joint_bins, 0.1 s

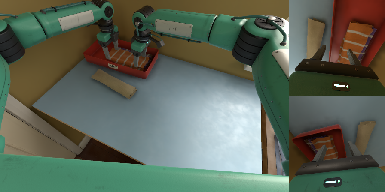R joints 92 5 -99 66 -84 75 -8, 687 69 111, 6 12 -99, -93 37 -2, 74. L joints 91 29 -98 66 94 -84 -74, 740 221 108, -1 -1 -100, 94 -35 -1, 74. Torso joints 554. Base. Head 4 54. Camera 130 6 575, 58 4 -81, 7 -100 0

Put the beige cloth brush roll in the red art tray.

130 130 128 136 127 125 137 180 133 133 123 136 133 130 130 181 124 128 128 128 128 128
